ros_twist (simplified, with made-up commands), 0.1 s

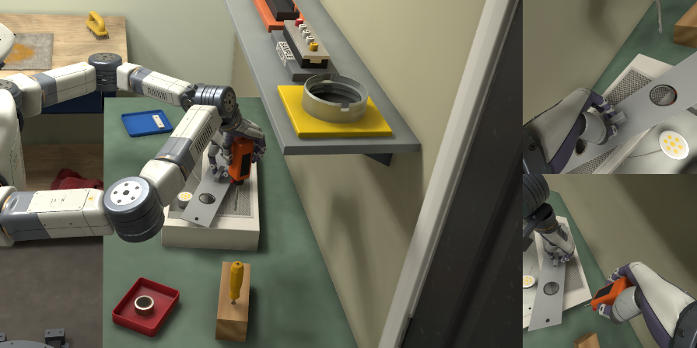R 642 -14 309, 0 0 -100, 84 54 0, 35, tips 19 22 124, 21 74 126, 3 72 125, -12 70 122, -28 68 109. L 637 186 125, -10 3 -99, -91 41 11, 10, tips 15 -34 124, 23 -59 125, 6 -59 125, -10 -43 56, -22 -41 51. Base. Camera 355 -1291 1179, 22 79 -57, 98 -19 10

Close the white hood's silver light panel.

right_twist: {linear: {x: 0.000, y: 0.000, z: 0.000}, angular: {x: 0.00, y: 0.00, z: 0.00}}
right_gripper: {position: 0.020}
right_thumb: {thumb_x: 0.000, thumb_y: 0.000, thumb_z: 0.000}
right_index: {index_x: 0.000, index_y: 0.000, index_z: 0.000}
right_middle: {middle_x: 0.000, middle_y: 0.000, middle_z: 0.000}
right_ring: {ring_x: 0.000, ring_y: 0.000, ring_z: 0.000}
right_little: {little_x: 0.000, little_y: 0.000, little_z: 0.000}
left_twist: {linear: {x: -0.114, y: 0.101, z: 0.001}, angular: {x: 0.11, y: 0.29, z: 0.36}}
left_gripper: {position: 0.000}
left_thumb: {thumb_x: 0.000, thumb_y: 0.000, thumb_z: 0.000}
left_index: {index_x: 0.000, index_y: 0.000, index_z: 0.000}
left_middle: {middle_x: 0.000, middle_y: 0.000, middle_z: 0.000}
left_ring: {ring_x: 0.000, ring_y: 0.000, ring_z: 0.000}
left_little: {little_x: 0.000, little_y: 0.000, little_z: 0.000}
cmd_vel: {linear: {x: 0.000, y: 0.000}, angular: {z: 0.00}}
